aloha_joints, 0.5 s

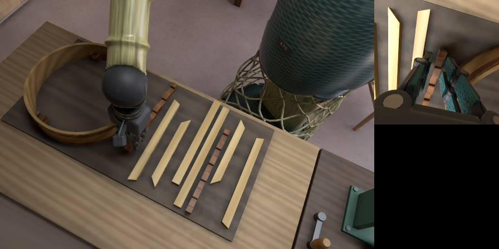R joints 129 12 44 96 -48 -58 27, 747 24 77, 0 0 -100, 47 -88 0, 25. Torso joints 488. Camera 860 334 768, -33 -34 -88, -83 54 10
[2.256, 0.211, 0.768, 1.677, -0.844, -1.013, 0.473, 0.22, 0.488]

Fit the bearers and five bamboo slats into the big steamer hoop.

[2.319, 0.266, 0.739, 1.829, -0.875, -0.955, 0.526, 0.22, 0.487]
